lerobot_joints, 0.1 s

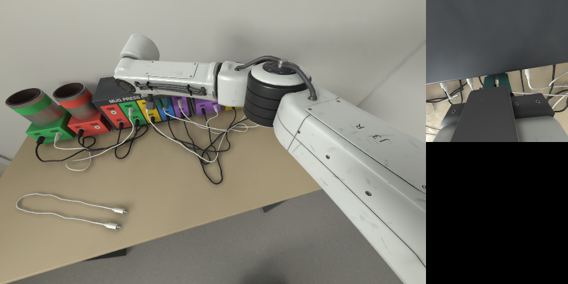R joints 3 82 -91 65 68 -78 64, 1009 258 113, 30 0 -95, 0 -100 0, 12. Torso joints 435. Base. Head -14 54. Camera 512 177 496, 56 -15 -81, -25 -97 0
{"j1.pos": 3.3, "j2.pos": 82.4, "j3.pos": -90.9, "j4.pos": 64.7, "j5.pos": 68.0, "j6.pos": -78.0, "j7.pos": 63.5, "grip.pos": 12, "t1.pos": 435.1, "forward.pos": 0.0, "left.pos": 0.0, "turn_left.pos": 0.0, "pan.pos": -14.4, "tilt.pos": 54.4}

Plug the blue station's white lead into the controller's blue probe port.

{"j1.pos": 1.6, "j2.pos": 82.5, "j3.pos": -90.6, "j4.pos": 60.1, "j5.pos": 68.0, "j6.pos": -76.4, "j7.pos": 61.1, "grip.pos": 0, "t1.pos": 435.0, "forward.pos": -0.2, "left.pos": -0.1, "turn_left.pos": 0.0, "pan.pos": -14.6, "tilt.pos": 54.4}
